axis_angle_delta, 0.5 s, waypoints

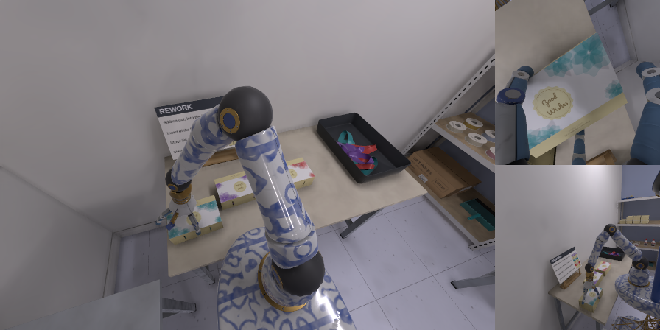R 366 279 70, -2 18 -98, 85 51 8, 142, tips 0 -80 147, 82 48 138, -63 42 147. Base. Camera 13 129 774, 60 -18 -78, -29 -96 0

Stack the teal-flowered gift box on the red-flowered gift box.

position: 0.0 -0.1 4.5; rotation: 0.40 -0.91 -0.12 0.2; gripper: 13.7; thumb: 0.0 1.0 0.4; index: 0.0 0.0 0.0; middle: 1.0 -1.2 0.3
base: 0.0 0.0 0.0
